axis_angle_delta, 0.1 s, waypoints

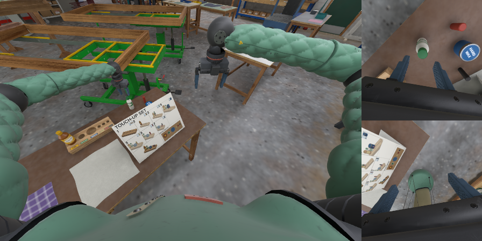R 621 -160 1289, 0 0 -100, 0 -100 0, 110. L 923 405 1012, 0 0 -100, -19 -98 0, 52. Base. Head -3 52. Camera 142 -2 1639, 61 -3 -79, -5 -100 0

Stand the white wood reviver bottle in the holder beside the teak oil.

right position: 0.1 -0.1 -0.1
left position: 0.5 -0.2 -1.6; rotation: 0.72 0.68 -0.10 0.1
base: 0.0 0.0 0.1
head: 0.4 -0.4
